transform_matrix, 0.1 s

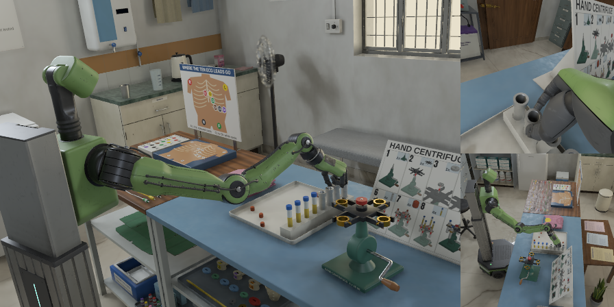R 685 -533 104, 33 10 -94, 29 -96 0, 15, tips 15 25 124, 15 65 126, 6 44 74, -10 41 65. Base. Camera -719 -1171 791, 74 58 -33, 58 -81 -10
matrix: 0.899 0.293 0.326 0.685 0.274 -0.956 0.102 -0.533 0.341 -0.003 -0.940 0.104; gripper: 0.015; thumb: 0.015 0.025 0.124; index: 0.015 0.065 0.126; middle: 0.006 0.044 0.074; ring: -0.010 0.041 0.065
base: 0.000 0.000 0.000

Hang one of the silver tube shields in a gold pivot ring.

matrix: 0.900 0.292 0.325 0.686 0.274 -0.956 0.101 -0.533 0.340 -0.002 -0.940 0.104; gripper: 0.000; thumb: 0.016 0.036 0.121; index: 0.016 0.055 0.122; middle: 0.007 0.044 0.072; ring: -0.010 0.041 0.063
